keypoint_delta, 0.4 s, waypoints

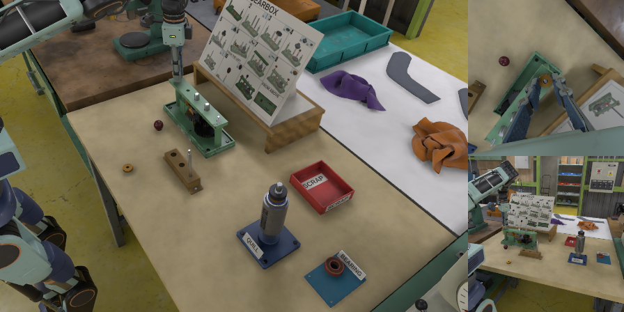R -150 683 1053, 1 100 0, 4 0 100, 27. Base. Camera 826, 3 71 70, 100 -5 0

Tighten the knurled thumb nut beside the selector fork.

R497500497486500537514500469
